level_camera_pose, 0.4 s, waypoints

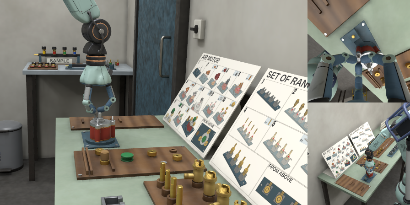R -171 285 1110, 0 100 -1, 64 0 -77, 11, tips 0 -14 132, 12 6 133, -12 7 133. Base. Camera 364, 1 22 98, 100 -4 0
R457571527500600499564500423011t500500500i500500500m500500500 B500500500

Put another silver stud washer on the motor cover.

R457572527500600499564500423000t500503498i495497497m505497497
